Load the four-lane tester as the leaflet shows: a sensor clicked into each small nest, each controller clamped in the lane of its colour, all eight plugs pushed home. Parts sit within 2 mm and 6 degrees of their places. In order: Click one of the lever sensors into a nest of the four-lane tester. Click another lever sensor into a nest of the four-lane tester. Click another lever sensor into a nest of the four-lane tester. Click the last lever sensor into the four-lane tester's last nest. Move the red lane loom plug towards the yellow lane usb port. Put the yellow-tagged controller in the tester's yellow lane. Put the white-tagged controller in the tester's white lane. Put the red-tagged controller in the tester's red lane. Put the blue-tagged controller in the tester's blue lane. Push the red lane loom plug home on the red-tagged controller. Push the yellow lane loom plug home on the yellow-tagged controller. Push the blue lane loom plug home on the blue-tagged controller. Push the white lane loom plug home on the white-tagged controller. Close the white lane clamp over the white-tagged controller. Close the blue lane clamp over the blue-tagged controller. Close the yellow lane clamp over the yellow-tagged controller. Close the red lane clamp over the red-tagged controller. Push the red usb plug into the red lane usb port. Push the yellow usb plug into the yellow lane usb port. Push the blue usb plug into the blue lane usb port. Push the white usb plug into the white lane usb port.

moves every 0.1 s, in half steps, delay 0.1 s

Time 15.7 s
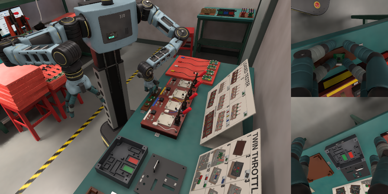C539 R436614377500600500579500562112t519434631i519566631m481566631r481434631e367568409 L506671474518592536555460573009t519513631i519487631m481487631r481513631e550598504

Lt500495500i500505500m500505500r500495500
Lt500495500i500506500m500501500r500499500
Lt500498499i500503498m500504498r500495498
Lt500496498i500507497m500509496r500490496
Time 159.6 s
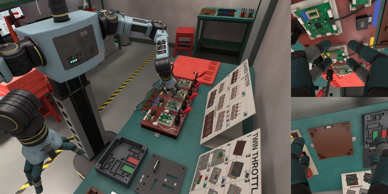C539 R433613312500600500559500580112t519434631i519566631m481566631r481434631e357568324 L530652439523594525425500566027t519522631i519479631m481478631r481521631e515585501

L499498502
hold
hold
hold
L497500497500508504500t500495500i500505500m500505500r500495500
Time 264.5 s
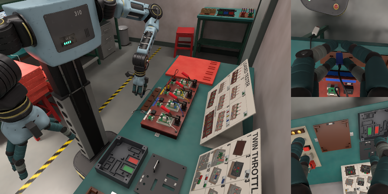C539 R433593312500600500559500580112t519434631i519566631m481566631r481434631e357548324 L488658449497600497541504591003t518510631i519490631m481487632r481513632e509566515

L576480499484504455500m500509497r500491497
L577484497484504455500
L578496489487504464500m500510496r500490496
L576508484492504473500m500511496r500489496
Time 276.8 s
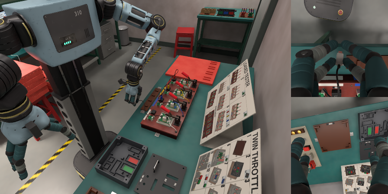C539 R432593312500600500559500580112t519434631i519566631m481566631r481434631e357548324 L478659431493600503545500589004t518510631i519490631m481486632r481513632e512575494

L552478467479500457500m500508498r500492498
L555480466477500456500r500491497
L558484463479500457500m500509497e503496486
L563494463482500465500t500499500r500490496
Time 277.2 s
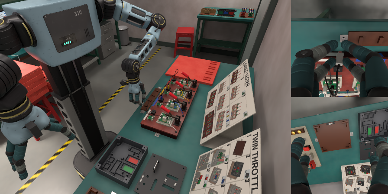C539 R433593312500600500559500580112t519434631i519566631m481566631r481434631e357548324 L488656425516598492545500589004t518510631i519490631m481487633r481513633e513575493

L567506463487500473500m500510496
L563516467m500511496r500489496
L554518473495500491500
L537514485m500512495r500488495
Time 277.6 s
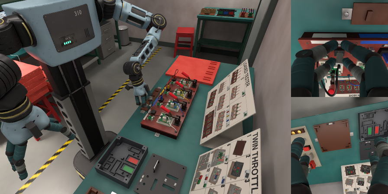C539 R433593312500600500559500580112t519434631i519566631m481566631r481434631e357548324 L497657420527595487545500589003t518509631i519490631m481487632r481513632e513575491

Lm500513495
Lr500487494
Lm500514494
L499500502r500486494
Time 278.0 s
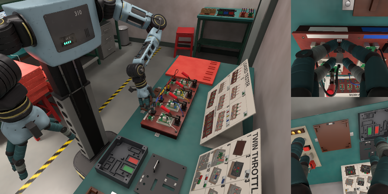C539 R433593312500600500559500580112t519434631i519566631m481566631r481434631e357548324 L500658418528595486545500589003t518509631i519490631m481487632r481513632e513575490

Lm500515494
Lm500515493r500485493
L499500502497500501500m500516493
L499504502494500504500r500484493
L499508502491498507500m500516493
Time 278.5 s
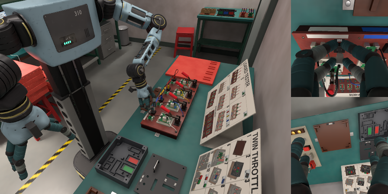C539 R433593312500600500559500580112t519434631i519566631m481566631r481434631e357548324 L500658418528595485545501589003t518509631i519490631m481488632r481513632e513575491

L499512502m500517492r500483492
L499512502r500482492
Lm500518492
L499506502r500482492
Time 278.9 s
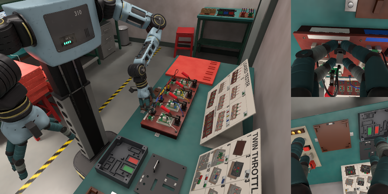C539 R432593312500600500559500580112t519434631i519566631m481566631r481434631e357548324 L500660418526595482544505590003t518509631i519490631m481488632r481512632e513575492

Lm500519491r500481492
hold
Lm500520491r500480491
hold
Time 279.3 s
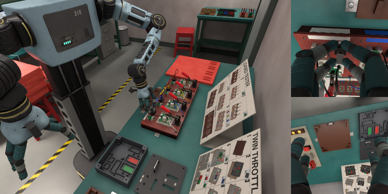C539 R432593312500600500559500580112t519434631i519566631m481566631r481434631e357548324 L500660418526595482544505590003t518509631i519490631m481488632r481512632e513575492

L499508502r500479491
L501510503m500521490
L501512503
L501514503m500522490r500478491
L500516504r500478490
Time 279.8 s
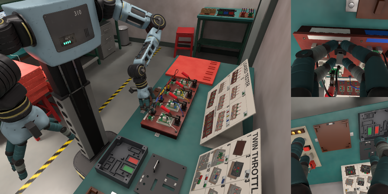C539 R432593312500600500559500580112t519434631i519566631m481566631r481434631e357548324 L500660418526595482544505590003t518509631i519490631m481488632r481512632e512575492

L500516504m500523489
L500516504r500477490
Lm500524489
L501516503r500476489
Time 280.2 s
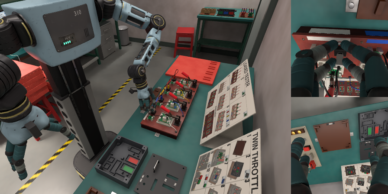C539 R432593312500600500559500580112t519434631i519566631m481566631r481434631e357548324 L500661418526595482544505590003t518509631i519490631m481488632r481512632e512576492

L499510502m500524488
Lm500524488
L498510504m500525488r500475488
Lm500525487
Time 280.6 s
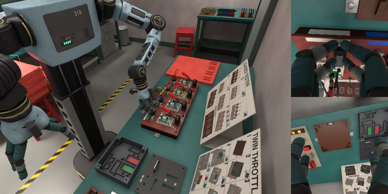C539 R432593312500600500559500580112t519434631i519566631m481566631r481434631e357548324 L500662418526595482544505590003t518509631i519490631m481488632r481512632e512576492

L499512502m500526487
Lr500474487
hold
Lm500527486
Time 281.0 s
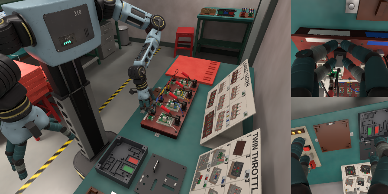C539 R432593312500600500559500580112t519434631i519566631m481566631r481434631e357548324 L500663418526595482544505590003t518509631i519490631m481488632r481512632e512577492

Lr500473486
hold
Lm500528486
Lt500510500i500491500m500518488r500482488
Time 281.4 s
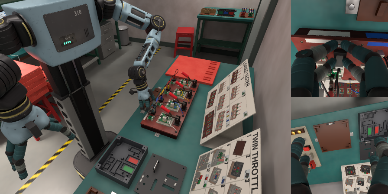C539 R432593312500600500559500580112t519434631i519566631m481566631r481434631e357548324 L500663418526595482544505590003t518509631i519490631m481488632r481512632e512577492

L499504502t500513500i500488500m500514489r500486489
L499502502500500500500m500512490r500488490
Lm500510492r500489492
Lm500509494r500491494
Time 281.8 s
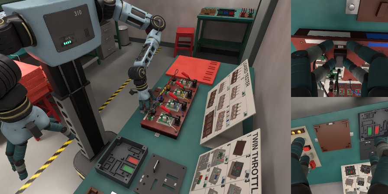C539 R433593312500600500559500580112t519434631i519566631m481566631r481434631e357548324 L500663418526595482544505590025t518521631i519480631m481488628r481513629e512577491

Lm500507495r500492495
Lm500506497r500494497
L499496502m500504498r500495498
Lm500503499r500497499
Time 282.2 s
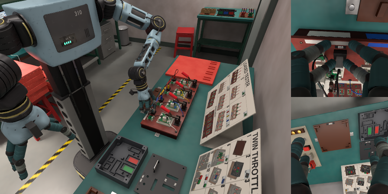C539 R433593312500600500559500580112t519434631i519566631m481566631r481434631e357548324 L500663418526595482544505590027t518522631i519478631m481487627r481513628e512577491

Lm500501500r500498499
Lm500500501r500499500
Lm500498501r500501501
Lm500497501r500502501
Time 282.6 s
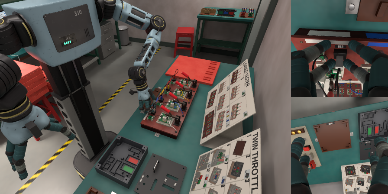C539 R432593312500600500559500580112t519434631i519566631m481566631r481434631e357548324 L500663418526595482544505590028t518522631i519478631m481485629r481515629e512577492

Lm500496502r500504502
Lm500494502r500505502
Lm500494502r500506502
hold
hold
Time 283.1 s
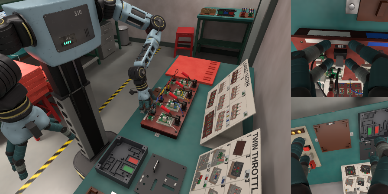C539 R433593312500600500559500580112t519434631i519566631m481566631r481434631e357548324 L500663418526595482544505590028t518522631i519478631m481480631r481520631e512577492

L480494511t500508500i500492500m500491500r500510500
L463484522t500520500i500480500m500479500r500521500
L445472534501500503500t500524500i500475500m500475500r500525500
L440456540504500506500t500518500m500480500e504486521
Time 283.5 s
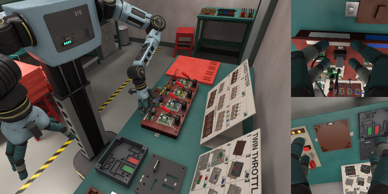C539 R433593312500600500559500580112t519434631i519566631m481566631r481434631e357548324 L498662419526595482544505590042t518530631i519472631m481472631r481528631e512577492

L455430546509500515500r500511500e511464531
L475404550515500521500e515444543
L496384552520502530500e515426554
L506374554523502533500e511420557
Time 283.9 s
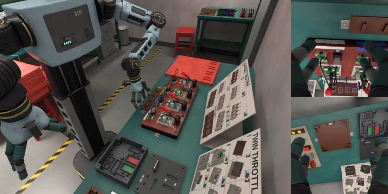C539 R432593312500600500559500580112t519434631i519566631m481566631r481434631e357548324 L491653426520597485544505590078t518548631i519453631m481453631r481547631e513573497

L511372552522502535500
L513376548523502533500
L510394539518502529500
L507418531516502524500
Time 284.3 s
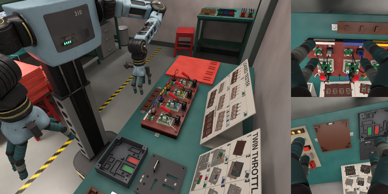C539 R433593312500600500559500580112t519434631i519566631m481566631r481434631e357548324 L492631435501600498544501590079t518548631i519452631m481452631r481548631e514558508

L503448519
hold
hold
hold
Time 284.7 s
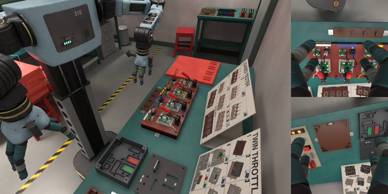C539 R433593312500600500559500580112t519434631i519566631m481566631r481434631e357548324 L493623438493600503545500589079t518548631i519452631m481452631r481548631e513556510

hold
hold
hold
hold
